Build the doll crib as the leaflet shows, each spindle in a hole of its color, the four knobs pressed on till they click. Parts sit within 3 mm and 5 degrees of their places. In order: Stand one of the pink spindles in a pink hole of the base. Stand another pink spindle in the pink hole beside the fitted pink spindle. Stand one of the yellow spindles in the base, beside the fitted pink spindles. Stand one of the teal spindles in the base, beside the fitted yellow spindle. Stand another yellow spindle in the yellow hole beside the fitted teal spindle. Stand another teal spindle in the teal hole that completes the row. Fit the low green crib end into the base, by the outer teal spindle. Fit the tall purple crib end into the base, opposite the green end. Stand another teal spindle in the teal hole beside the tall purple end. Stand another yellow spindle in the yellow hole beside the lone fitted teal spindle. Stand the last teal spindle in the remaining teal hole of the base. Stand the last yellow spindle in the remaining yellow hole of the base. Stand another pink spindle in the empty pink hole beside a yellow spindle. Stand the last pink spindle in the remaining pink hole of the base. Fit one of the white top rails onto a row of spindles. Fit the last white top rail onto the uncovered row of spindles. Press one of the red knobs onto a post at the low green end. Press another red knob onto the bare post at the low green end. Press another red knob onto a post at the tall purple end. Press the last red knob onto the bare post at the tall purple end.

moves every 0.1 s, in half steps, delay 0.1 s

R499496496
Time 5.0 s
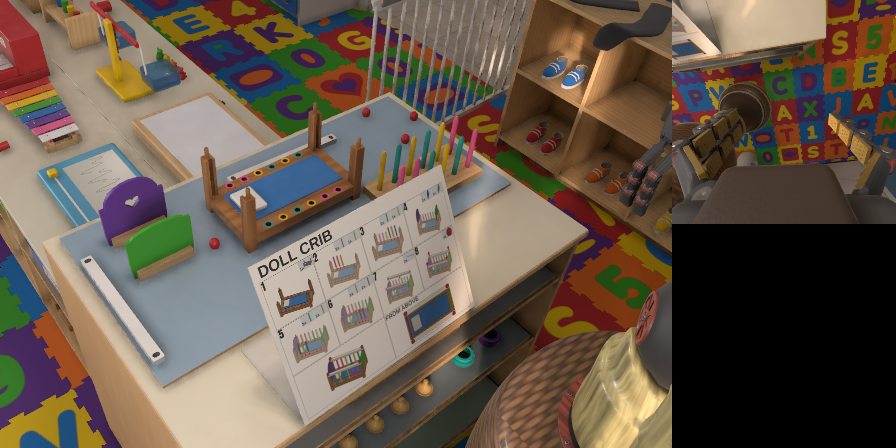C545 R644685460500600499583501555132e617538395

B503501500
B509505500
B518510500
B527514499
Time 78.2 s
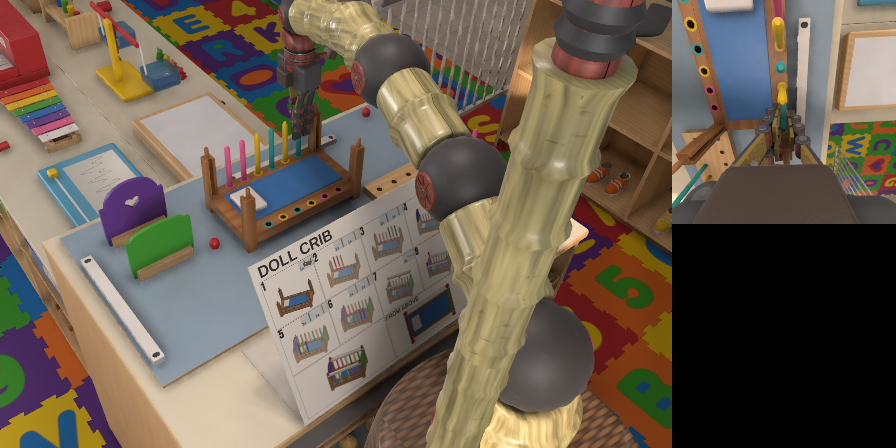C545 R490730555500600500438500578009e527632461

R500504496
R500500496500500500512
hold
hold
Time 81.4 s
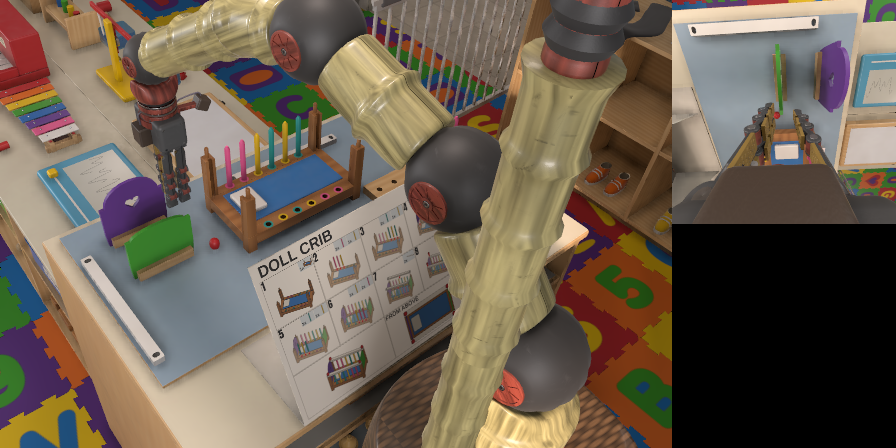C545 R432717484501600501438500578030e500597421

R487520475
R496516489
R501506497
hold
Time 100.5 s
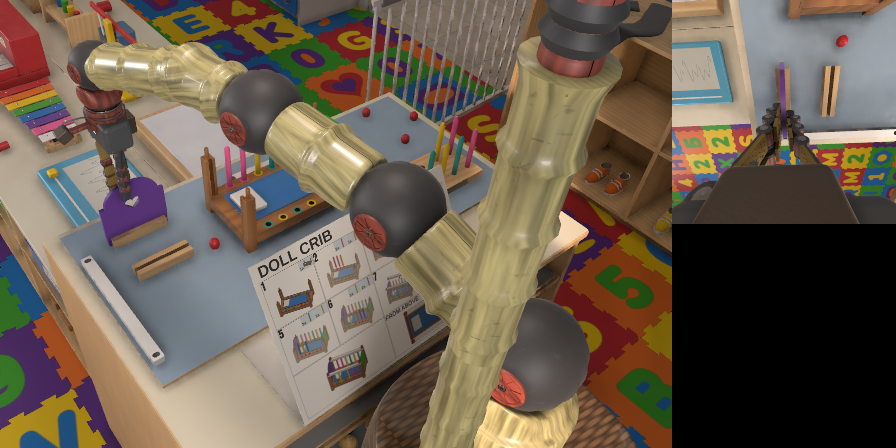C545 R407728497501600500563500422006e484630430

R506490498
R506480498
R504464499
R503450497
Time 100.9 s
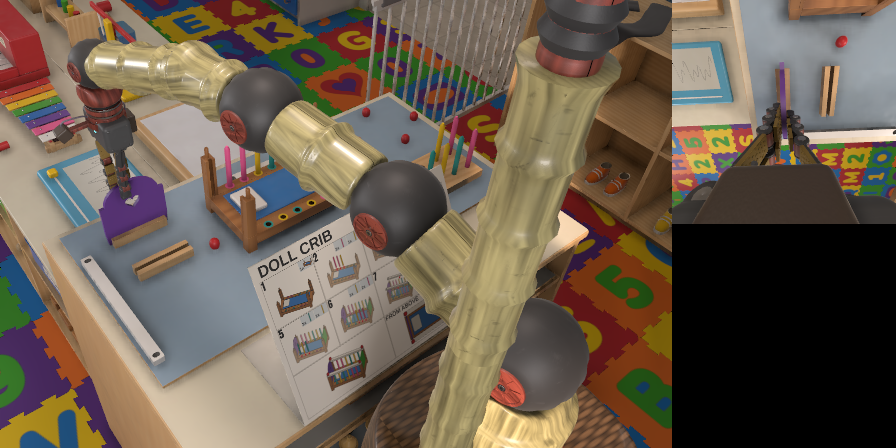C545 R407726497501600500563500422006e484629430

R508438497500498500500
R515426499500492500500
R525424499500482500500
R534432500500474500500
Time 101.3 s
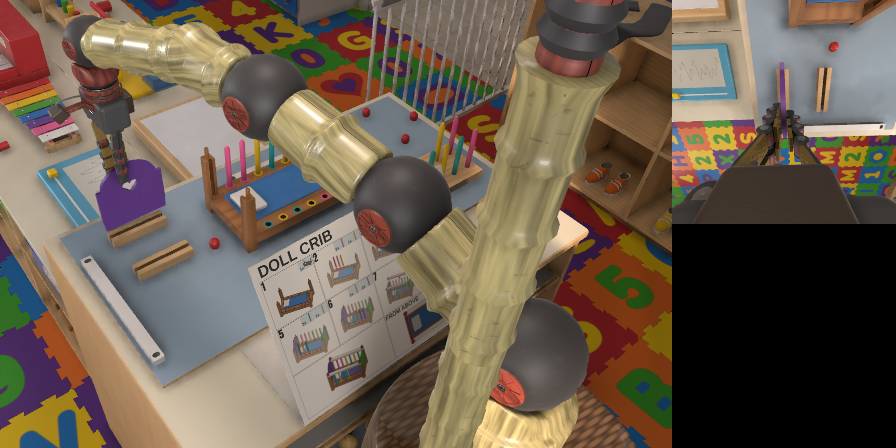C545 R407714497501600500565500424006e486622429

R540446500500468500500
R543454501500466500500
R544460503500466500500
R544462503499466498500
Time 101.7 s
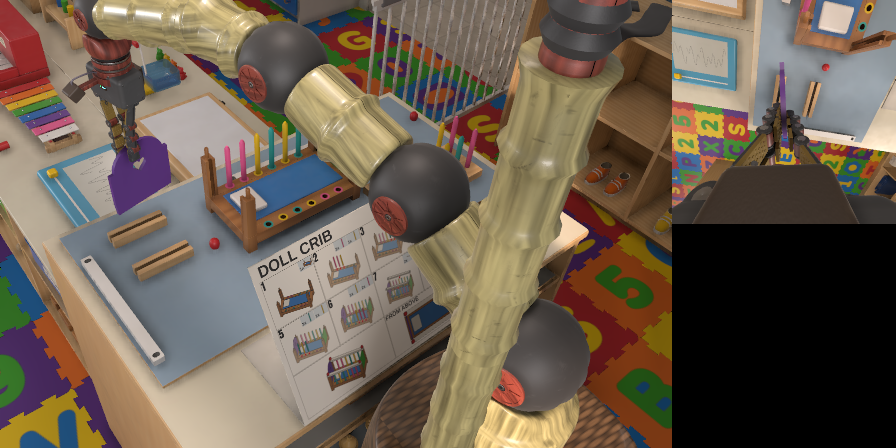C545 R415702498500600501580501440006e492610427

R543464501499464498500
R543466501500464500500
R543468501500466500500
R543468501500466500500
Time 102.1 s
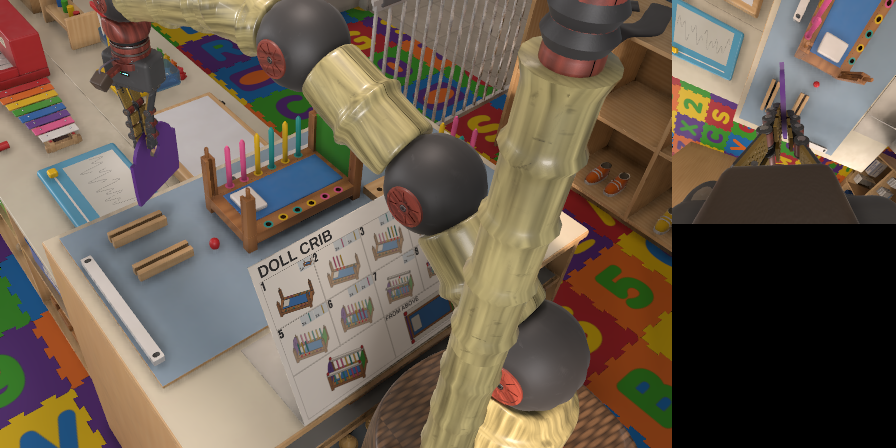C545 R424696498500600500593500464006e498601426

R543468501499466498500
R544470503499466498500
R544472503500464500500
R543472501500464500500
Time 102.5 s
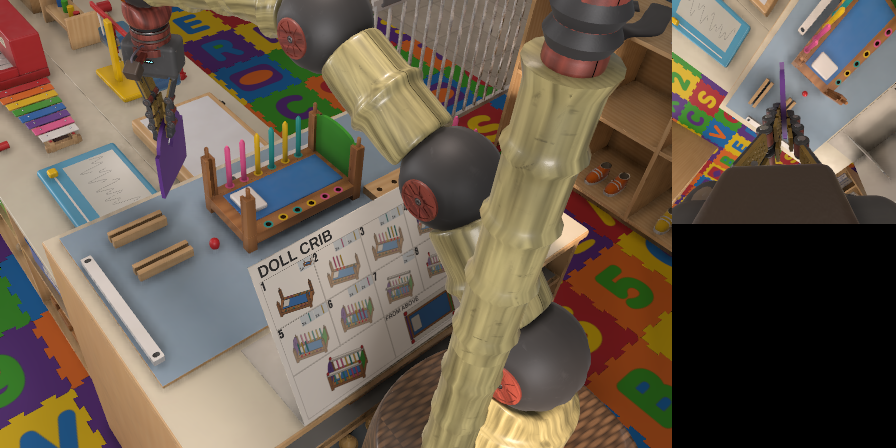C545 R433690499500600500599500489006e504595425

R543470501502466499500
R543472501501466497500
R543474501499466498500
R541476502500466500500
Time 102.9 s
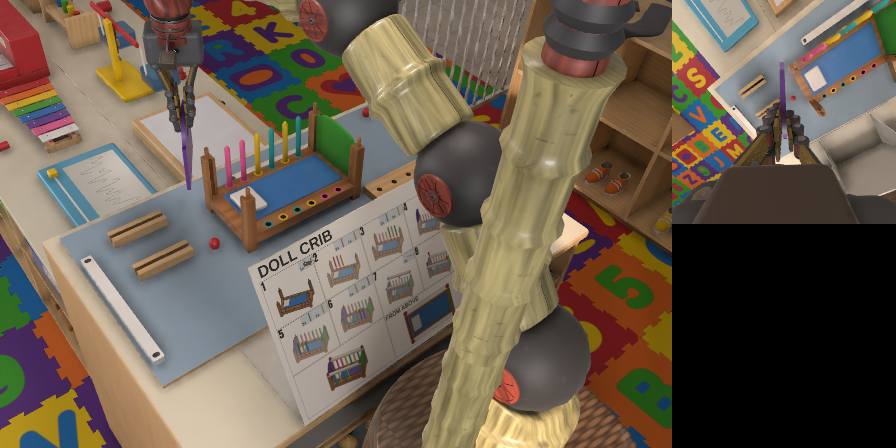C545 R441684500500600501599500516006e510588423

R544476503500466500500
R544476503500464500500
R541482502500466500500
R539486501499468498500
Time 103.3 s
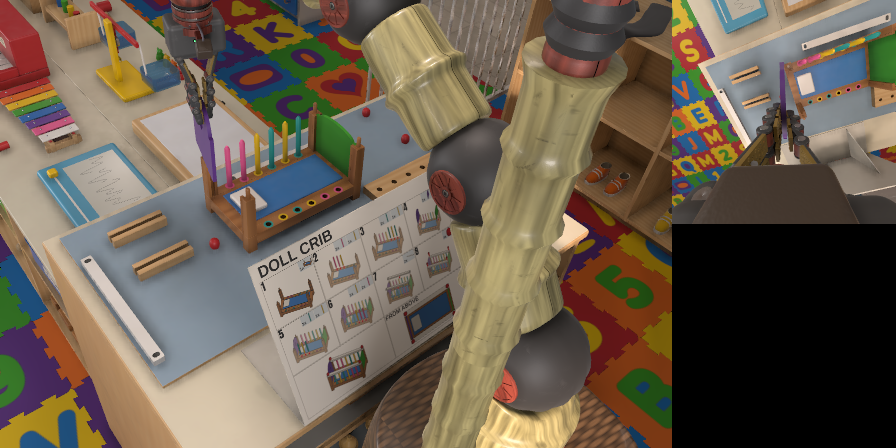C545 R450680501500600500591500542006e515583421

R535494502499472498500
R529504502500478500500
R520518501500486500500
R511526500
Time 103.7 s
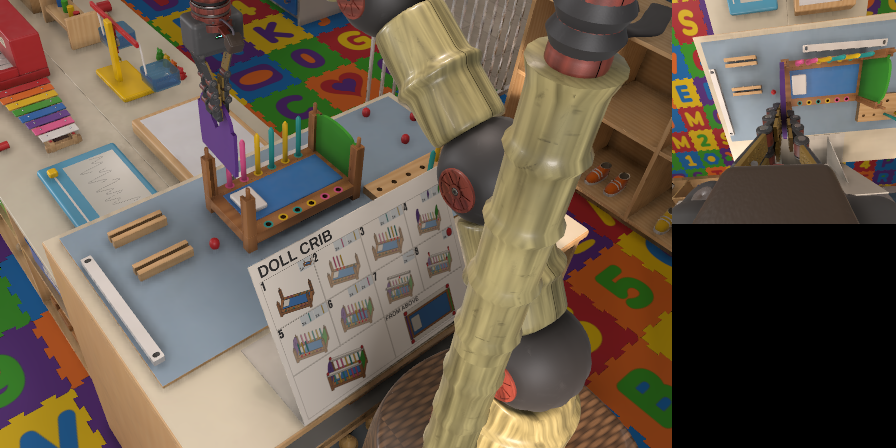C545 R457680501500600500580500560006e519581420

R506532498502498499500
R504530499
R504524499
R504516499
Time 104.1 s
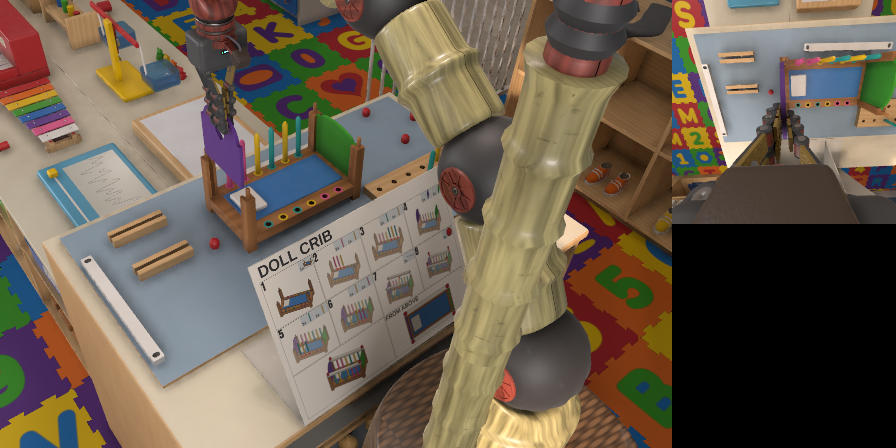C545 R458687501501600501578499562006e519582421

R504510499
hold
R502498499
hold
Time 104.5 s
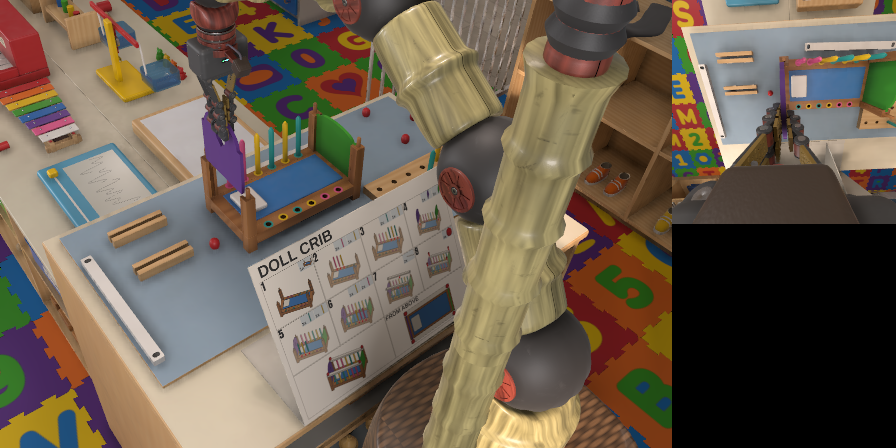C545 R458690501501600501578499562006e518583422

hold
hold
R504496500
R507496502
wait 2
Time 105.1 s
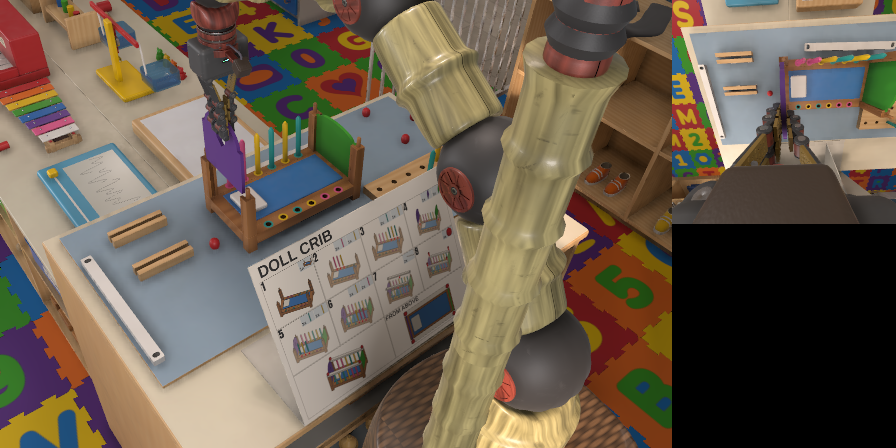C545 R458690501501600501578499562006e518583422

R504496499
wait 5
R504498499501498502500
R504500499501494502500
R504500499501496502500
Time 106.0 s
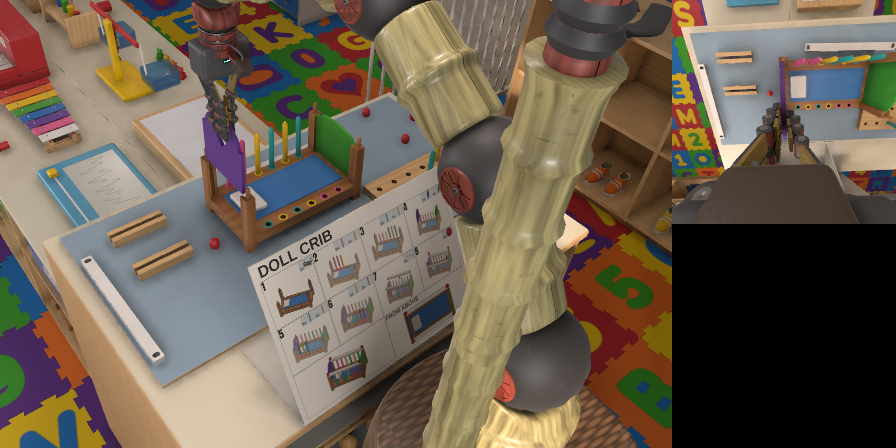C545 R458690501500600501578499563006e519583422

R503500497
R505500496
R504500499
R508500504
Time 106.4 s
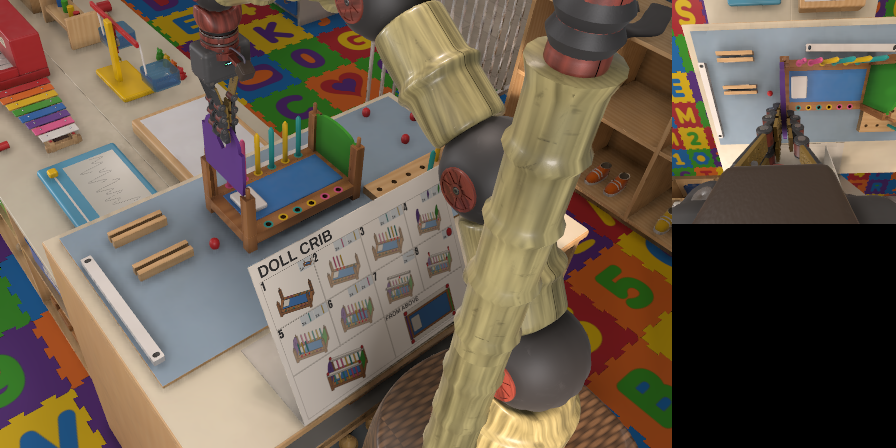C545 R459691501499600501577500564006e519583422

R511500507
R512500508502498499500
R511500507
R508498504502500499500
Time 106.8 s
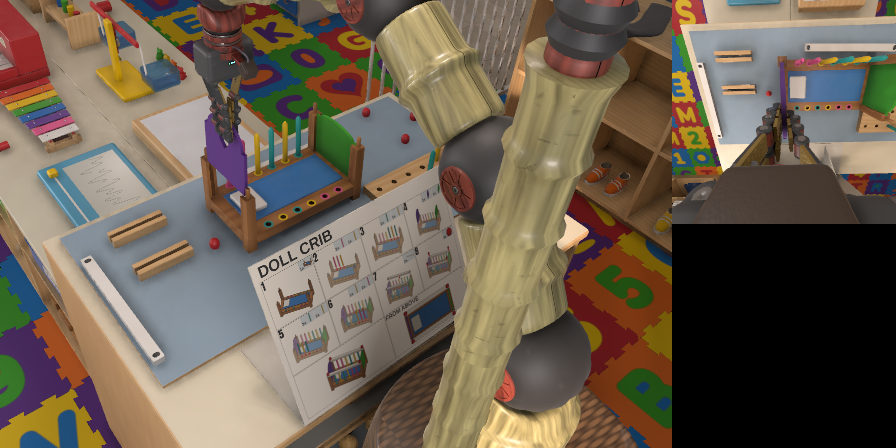C545 R460692502499600500577501564006e519583423

R507500502502504499500
R504500500504506499500
R501500497501506497500
R499498496501502497500
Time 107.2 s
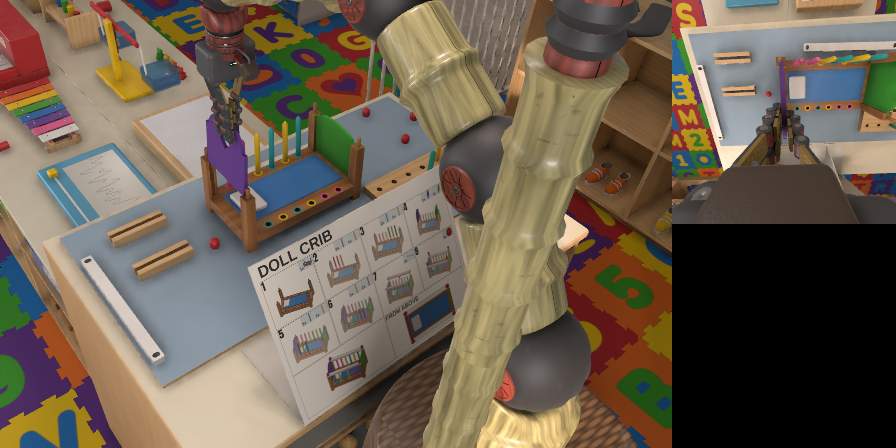C545 R460692503498600501578501562006e520583423

R497502497501498497500
R497502497499498498500
R499498498
hold
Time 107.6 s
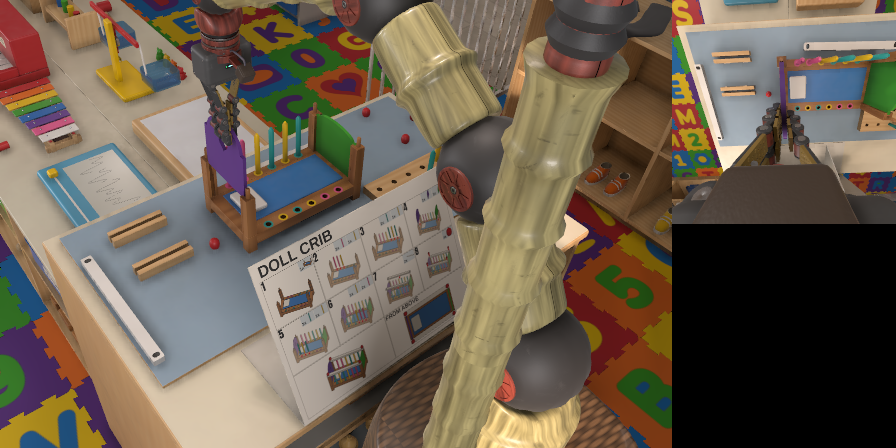C545 R459693502500600500578500563006e518584423

hold
hold
hold
R502504499
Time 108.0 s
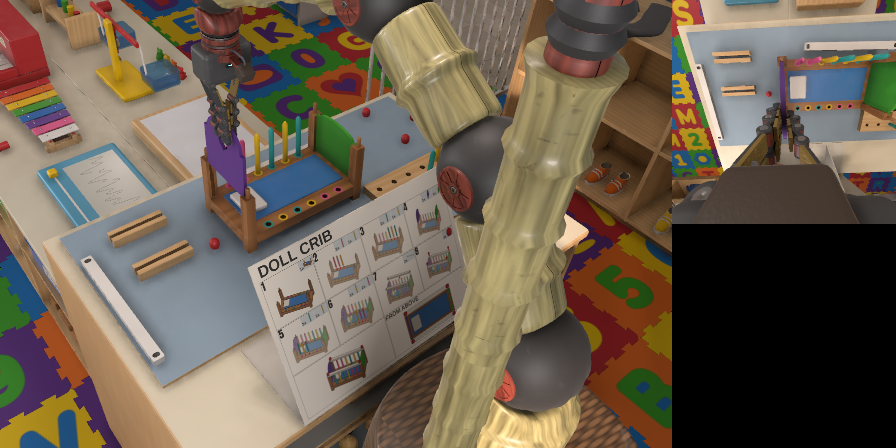C545 R459693502500600500578500563006e518584423

R502516499
R504532499
R504544499
R504554499
